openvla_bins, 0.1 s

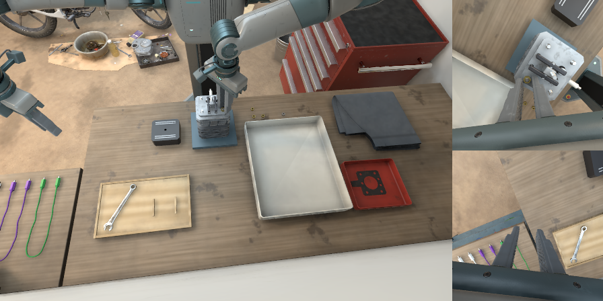R -525 -66 673, -2 44 90, 91 38 -16, 33. L -5 -150 771, -2 44 90, -72 -63 29, 18. Base. Camera 813, 2 -44 -90

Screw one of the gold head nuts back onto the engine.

128 128 128 128 128 128 66 128 128 128 128 127 127 36 128 128 128
